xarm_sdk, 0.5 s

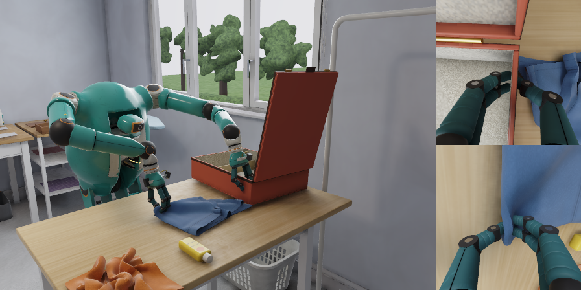R 493 -109 40, 25 3 -97, 96 11 25, 5, tips 0 -10 144, 12 13 146, -12 12 145. L 656 210 81, 36 -4 -93, -16 -99 -2, 0, tips 0 16 144, 12 -1 144, -12 -1 144. Base. Camera 1547 -903 624, -66 71 -25, 73 68 -1
right.set_servo_cartesian([492.8, -108.7, 39.7, 165.6, -0.2, 96.5])
right.set_gripper_position(34)
right.move_thumb(0.0, -9.8, 143.9)
right.move_index(11.5, 12.9, 145.9)
right.move_middle(-11.5, 11.8, 145.2)
left.set_servo_cartesian([655.5, 210.1, 80.9, -178.9, -21.3, -9.5])
left.set_gripper_position(1)
left.move_thumb(0.0, 16.5, 144.4)
left.move_index(11.5, -0.8, 143.9)
left.move_middle(-11.5, -0.7, 143.8)
base.move(0.0, 0.0, 0.0)

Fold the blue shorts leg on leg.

right.set_servo_cartesian([496.9, -98.3, 36.2, 166.0, 0.3, 96.4])
right.set_gripper_position(0)
right.move_thumb(0.0, 13.4, 130.5)
right.move_index(11.5, -8.5, 136.0)
right.move_middle(-11.5, -5.4, 137.2)
left.set_servo_cartesian([657.4, 214.2, 80.3, -178.6, -21.8, -9.4])
left.set_gripper_position(0)
left.move_thumb(0.0, -7.9, 131.8)
left.move_index(11.5, 14.9, 134.2)
left.move_middle(-11.5, 12.2, 136.1)
base.move(-0.1, 0.0, 0.0)
